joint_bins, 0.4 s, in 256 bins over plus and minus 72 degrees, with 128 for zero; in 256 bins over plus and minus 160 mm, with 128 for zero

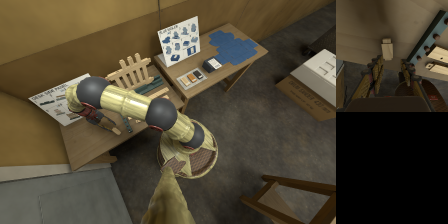R joints -35 39 31 67 5 65 15, 491 348 96, -36 -15 -92, 29 -96 5, 43. Torso joints 187. Base. Camera 24 160 954, 30 -25 -92, -63 -77 1

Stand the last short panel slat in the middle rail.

128 131 128 126 130 127 127 83 128 128 128 128
